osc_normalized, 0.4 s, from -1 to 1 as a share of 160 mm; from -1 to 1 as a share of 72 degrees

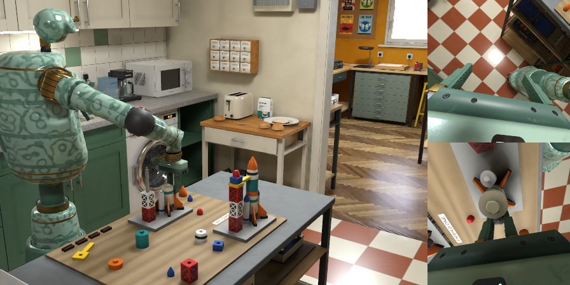R 426 -263 101, 0 0 -100, -49 87 0, 20. L 264 443 271, 43 -25 -87, -51 -86 0, 110. Base. Camera -153 -1830 759, 42 87 -27, 90 -43 0

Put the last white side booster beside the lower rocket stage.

[0.006, -0.002, 0.000, -0.001, 0.003, 0.000, 0.40, 0.000, 0.000, 0.000, 0.000, 0.000, 0.000, -1.00, 0.000, 0.000, 0.000]
